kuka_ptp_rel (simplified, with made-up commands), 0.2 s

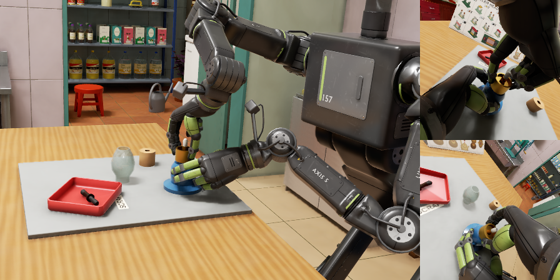R joints 108 9 -113 87 -86 106 -28, 479 -94 98, -3 -1 -100, 15 -99 1, 34, tips 16 22 124, 23 71 125, 6 72 125, -10 43 56, -22 42 51. L joints 26 14 -52 116 -4 -62 106, 474 -86 53, 30 -82 -50, -94 -34 0, 52, tips 15 -14 125, 24 -81 126, 7 -80 125, -10 -43 56, -22 -42 51. Torso joints 372. Base. Camera 1033 852 459, -52 -80 -29, -85 53 7

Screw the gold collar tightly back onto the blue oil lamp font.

R: PTP_REL {A1 -2.02, A2 -2.62, A3 -0.38, A4 -11.77, A5 10.90, A6 4.72, A7 14.37}
R: GRIP(19.4)
L: PTP_REL {A1 0.14, A2 -0.04, A3 0.04, A4 0.19, A5 0.13, A6 -0.30, A7 -0.06}
L: GRIP(36.7)
SET_torso({t1 -1.6})
